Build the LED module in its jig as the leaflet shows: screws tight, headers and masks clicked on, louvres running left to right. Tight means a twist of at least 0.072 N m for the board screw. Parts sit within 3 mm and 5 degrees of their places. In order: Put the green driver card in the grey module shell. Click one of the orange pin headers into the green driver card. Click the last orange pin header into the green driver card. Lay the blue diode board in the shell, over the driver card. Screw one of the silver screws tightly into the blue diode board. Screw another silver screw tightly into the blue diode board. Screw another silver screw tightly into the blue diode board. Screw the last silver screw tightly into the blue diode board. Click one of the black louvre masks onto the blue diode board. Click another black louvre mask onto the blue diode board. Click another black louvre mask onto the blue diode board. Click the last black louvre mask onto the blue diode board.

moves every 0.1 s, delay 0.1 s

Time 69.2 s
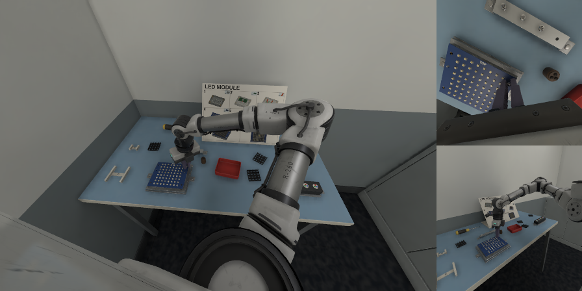C547 R464638345489599501591510541008e553553319

R500500499494554501500e500497499
R500500499493554501500e502507501
R500500500493554501500
R500500500494554501500
R500500500494554501500e503504500
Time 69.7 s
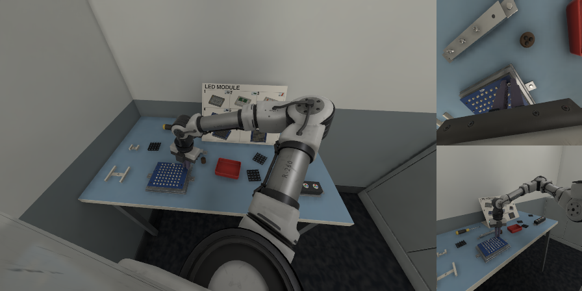C547 R464638345489599501582510444008e552551319

R500500500494554501500e504509501
R500500500494555501500
R500500500494551501507
R500500500496532501500
R500500500
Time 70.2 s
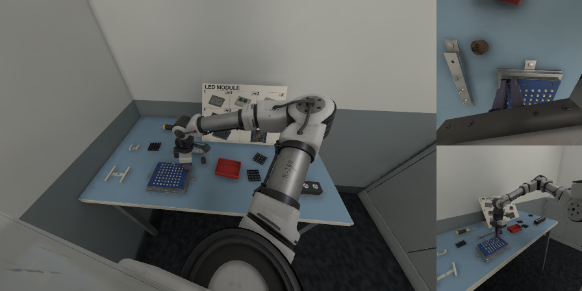C547 R464638345488599501509502400009e553551318

hold
R500500500500496499500
R500500500503476499500
R500500500505454499500
R500500500506443499500
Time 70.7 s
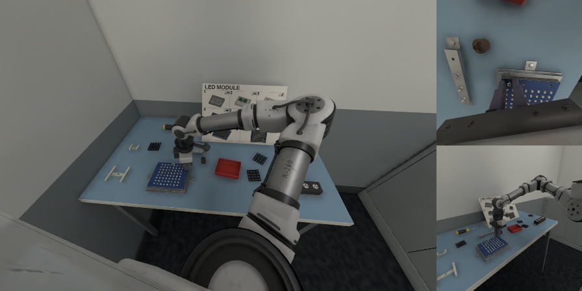C547 R464638345489599501541505409015e553552319

R500500500506441499500
R500501500506441500500
R500500500507441500500
R500500500507440499500
R500500499507440499500
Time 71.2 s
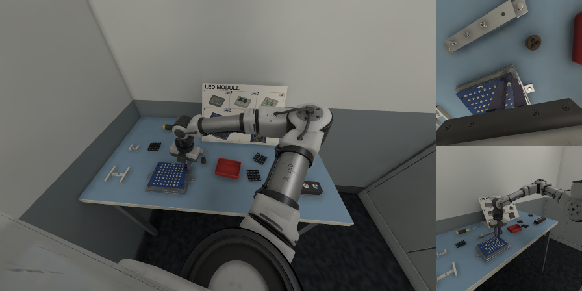C547 R464638345489599500599511497015e555558319

R500500500506441499500
R501500500506441499500
R500500500507441499500
R500501500507441500500
R500500500506441499500e502511501
